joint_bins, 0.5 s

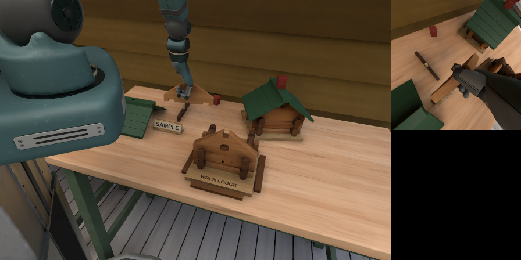R joints -47 46 111 23 74, 342 354 979, -53 28 -80, 71 -37 -60, 0, tips 58 90 71, 22 58 86, 5 58 90. Torso joints 834. Base. Camera 132 -428 1375, 30 76 -57, 93 -35 2

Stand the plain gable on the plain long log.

181 119 154 110 90 0 128 128 128 128 128 128 128 128 128 128 128 128 128
